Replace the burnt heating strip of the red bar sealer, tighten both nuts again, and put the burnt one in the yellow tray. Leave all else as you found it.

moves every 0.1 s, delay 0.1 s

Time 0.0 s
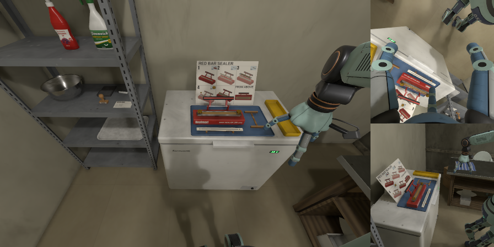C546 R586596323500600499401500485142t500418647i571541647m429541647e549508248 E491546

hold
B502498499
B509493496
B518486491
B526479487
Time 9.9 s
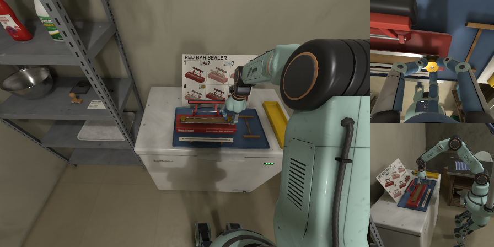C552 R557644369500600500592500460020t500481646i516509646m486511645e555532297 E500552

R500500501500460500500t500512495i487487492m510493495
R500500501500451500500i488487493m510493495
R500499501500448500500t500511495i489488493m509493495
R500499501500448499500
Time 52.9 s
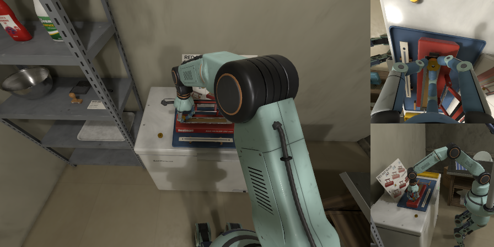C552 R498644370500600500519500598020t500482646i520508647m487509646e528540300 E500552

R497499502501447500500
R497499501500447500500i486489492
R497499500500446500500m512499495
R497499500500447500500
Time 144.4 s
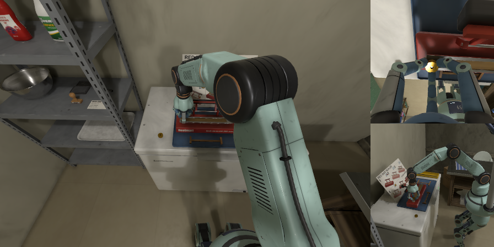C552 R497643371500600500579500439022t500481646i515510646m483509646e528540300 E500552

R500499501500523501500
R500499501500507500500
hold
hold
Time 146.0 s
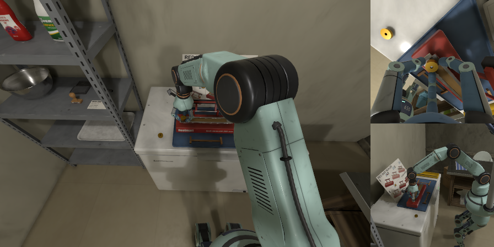C552 R497643371500600500585500552032t500476646i520513646m478512647e528540300 E500552

R500500500500447500500i501500500
R500500500500447499500
R500500500501447499500
R500500500500447500500
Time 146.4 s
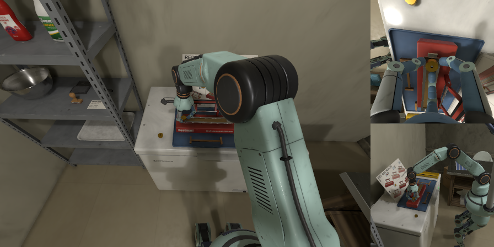C552 R497643371500600500522500597033t500475646i521512646m478512647e528540300 E500552

R500500500500447500500
R500500500500448500500
R500500500500452500500
R500500500500460499500
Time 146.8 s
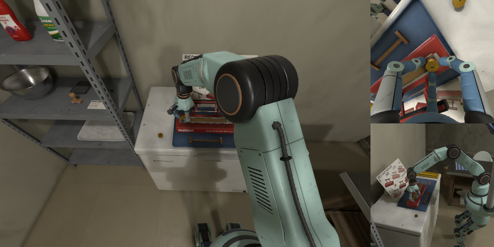C552 R497643371499600500447500584033t500475646i521513646m478512647e528540300 E500552

R500500500501477499500
R500500500500492500500
R500500500
hold
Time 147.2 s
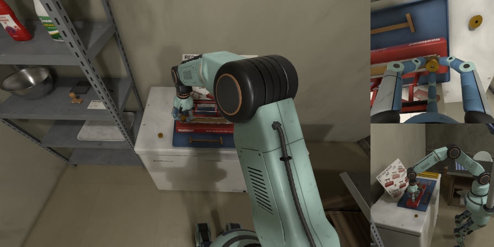C552 R497643371500600500424500565033t500475646i521513646m478512647e528541300 E500552

Rt500505500i497498500m505497500
R500500500500501500500
R500500500500502500500t500505500i497498500
R500500500500503500500t500505500i496498500m505497499
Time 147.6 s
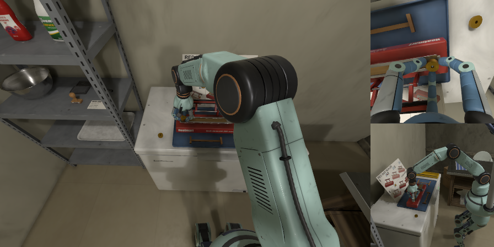C552 R497643371500600500425500566026t500479647i519511646m482510647e528541300 E500552

R500500500500506500500t500499500i501500500m505497500
R500501500500521500500t500501499i499499499m502499499
R500501500500536500500t500508496i491495495m509495495
R500501499500543500500t500514494i483491492m515490491
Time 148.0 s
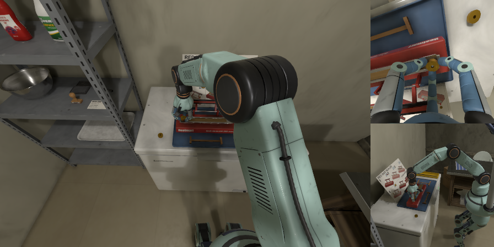C552 R497643371500600500442500582024t500480647i519511646m485510647e528541300 E500552

R500501499500544501500t500518492i479488489m520486487
R499501500500545501500t500517492i481489489m519485487
R499500500500544500500
R499500500500545500500
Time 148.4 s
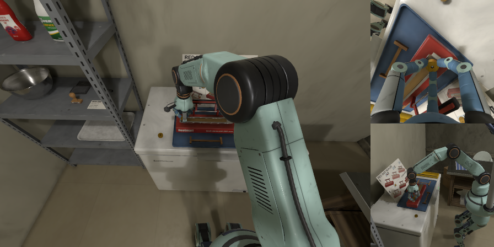C552 R497644371500600500505500600020t500481646i516510645m486510646e528541300 E500552

R499501500500544500500
R500500500500539501500
R500500501500534501500
R499500501500532500500i483488490m518484487
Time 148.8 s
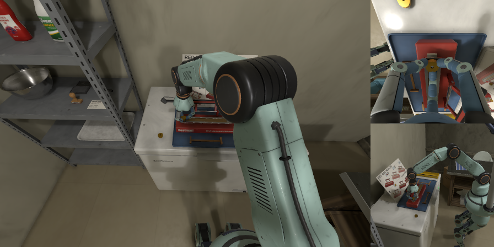C552 R497644371500600500562500578020t500481646i516509645m486510646e528540300 E500552

R499500501500532500500t500515493i484491492m515485489
R499500501500532500500t500517492i482490490m516483488
R499500501500532500500i481491490m516482488
R499500502500532500500i480492490m515481488
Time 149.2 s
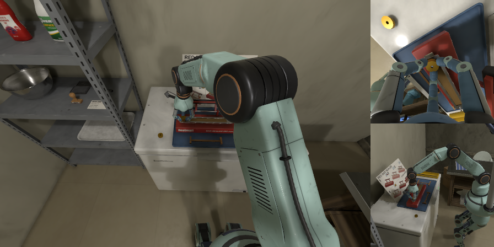C552 R497644370500600499591500541021t500481646i518507645m488512646e528541300 E500552

R499500502501532501500i479494490m514480488
R499500502501532500500
R500500503500530500500i477496489
R501500502500519500500
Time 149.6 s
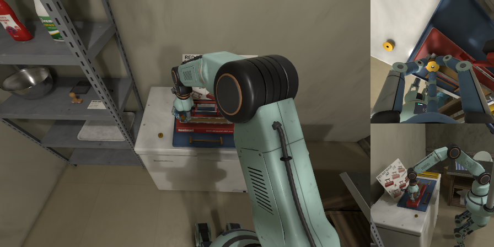C552 R497644371500600500600500495020t500482646i518504645m485510646e528541300 E500552

Ri478501491m516480487
hold
Ri478503491m515478487
Rt500513494i484499493m515485490
Rt500504498i494501498m504494497
